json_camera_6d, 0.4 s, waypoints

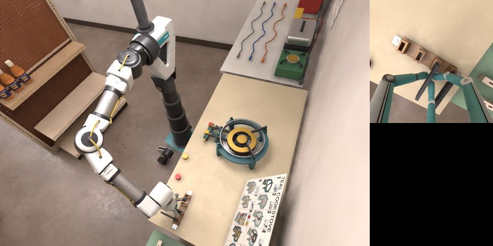R -55 453 1122, 14 55 82, -42 78 -46, 10, tips 0 -14 199, 6 5 200, -11 6 199. Base. Camera 1222, -14 -56 -82
{"arm": {"position": [-0.055, 0.453, 1.122], "rotation": [0.896, 0.282, -0.342, -0.421, 0.783, -0.458], "gripper": 0.010, "thumb": [0.000, -0.014, 0.199], "index": [0.006, 0.005, 0.200], "middle": [-0.011, 0.006, 0.199]}, "base": [0.000, 0.000, 0.000]}

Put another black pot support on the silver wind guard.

{"arm": {"position": [-0.057, 0.440, 1.104], "rotation": [0.895, 0.285, -0.343, -0.424, 0.783, -0.456], "gripper": 0.005, "thumb": [0.000, 0.002, 0.193], "index": [-0.014, -0.008, 0.190], "middle": [0.007, -0.005, 0.192]}, "base": [0.000, 0.000, 0.000]}
